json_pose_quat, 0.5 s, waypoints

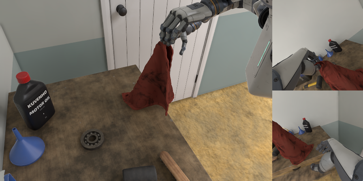R 403 -86 157, -4 79 -62, 100 8 4, 52, tips 15 13 124, 21 80 126, 4 80 125, -12 80 122, -27 83 109. L 406 132 327, 35 31 -89, -73 -50 -46, 3, tips 15 -47 122, 21 -65 125, 4 -65 124, -13 -63 121, -28 -64 109. Camera 346 736 661, 20 -71 -67, -96 -27 0
{"right": {"position": [0.403, -0.086, 0.157], "rotation": [0.309, -0.602, -0.668, -0.309], "gripper": 0.052, "thumb": [0.015, 0.013, 0.124], "index": [0.021, 0.080, 0.126], "middle": [0.004, 0.080, 0.125], "ring": [-0.012, 0.080, 0.122], "little": [-0.027, 0.083, 0.109]}, "left": {"position": [0.406, 0.132, 0.327], "rotation": [0.224, -0.861, 0.449, -0.085], "gripper": 0.003, "thumb": [0.015, -0.047, 0.122], "index": [0.021, -0.065, 0.125], "middle": [0.004, -0.065, 0.124], "ring": [-0.013, -0.063, 0.121], "little": [-0.028, -0.064, 0.109]}}

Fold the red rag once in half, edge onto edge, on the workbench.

{"right": {"position": [0.391, -0.075, 0.140], "rotation": [0.338, -0.604, -0.651, -0.313]}, "left": {"gripper": 0.000, "thumb": [0.018, -0.063, 0.114], "index": [0.020, -0.055, 0.122], "middle": [0.004, -0.062, 0.123]}}
